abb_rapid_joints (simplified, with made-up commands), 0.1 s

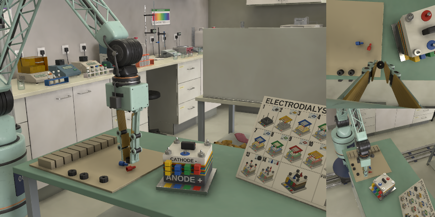R joints 23 31 105 0 44 -81, 701 -290 952, 0 0 -100, 84 -54 0, 28. Torso joints 36. Base. Camera 1005 -1465 1397, -15 96 -23, 99 15 -3
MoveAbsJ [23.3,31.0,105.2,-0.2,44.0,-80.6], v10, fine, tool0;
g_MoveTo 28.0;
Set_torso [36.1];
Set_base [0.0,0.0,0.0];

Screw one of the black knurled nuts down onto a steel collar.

MoveAbsJ [22.7,30.9,100.8,-0.2,48.4,-89.6], v300, fine, tool0;
g_MoveTo 22.5;
Set_base [0.0,0.1,0.0];
